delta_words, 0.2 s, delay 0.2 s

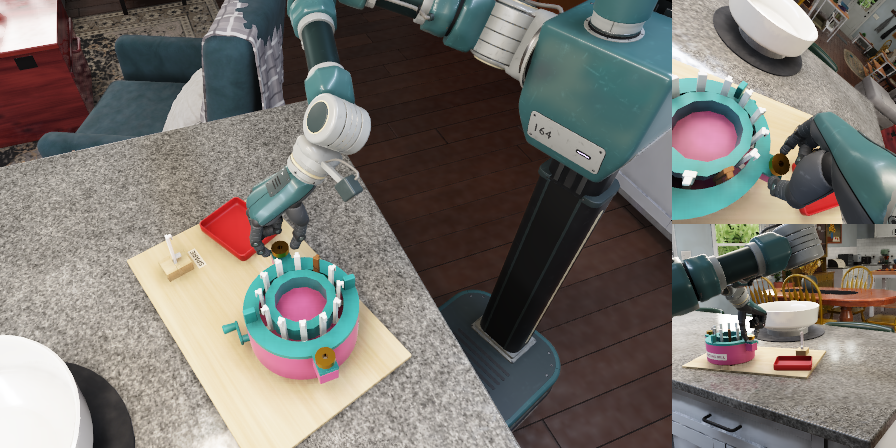R -92 612 493, 1 100 -5, -95 0 -32, 18, tips 15 24 124, 15 70 125, 6 43 69, -10 40 60, -21 39 55. Base. Camera 721, 0 75 66, 100 1 0

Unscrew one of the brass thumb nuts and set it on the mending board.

R near 1 tipaway 1 cw 43 tipright 2 open 1t500500500i500500500m500500504r500500504l500500505 B500500500
